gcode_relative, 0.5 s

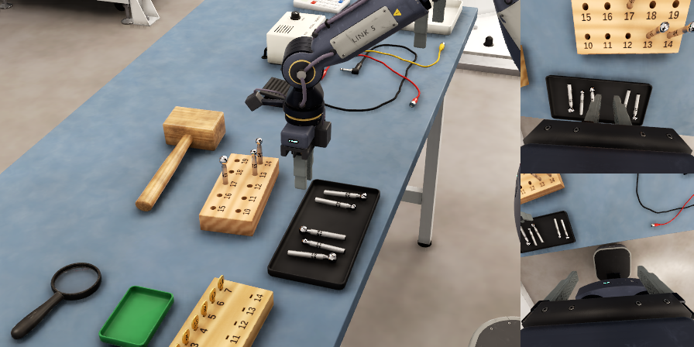R 375 38 291, 0 0 -100, 0 -100 0, 110. L 512 311 97, 1 3 -100, 10 -99 -3, 22. Camera 60 1336 872, 38 -73 -56, -90 -44 -5

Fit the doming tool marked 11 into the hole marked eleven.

T2 G91 G1 X-34.5 Y46.4 Z-13.3 A-2.9 B20.8 C-2.4 S22.0
